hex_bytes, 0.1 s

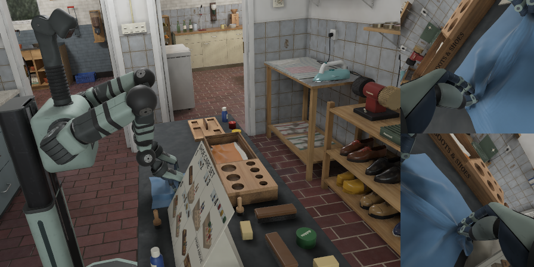R -145 692 1076, 0 100 0, 99 -1 17, 0, tips 14 36 105, 19 45 106, 2 40 104, -10 38 102. L -185 714 1245, -1 100 0, -99 -2 -16, 3, tips 14 -32 105, 18 -49 106, 3 -47 105, -10 -46 103. Base. Camera 728, -3 39 92, 100 8 0

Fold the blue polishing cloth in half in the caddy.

800800800800800800FFF800800800800800800800800800800800800800800800800800800FFF80080080080181C80580080E80080080F800800800800
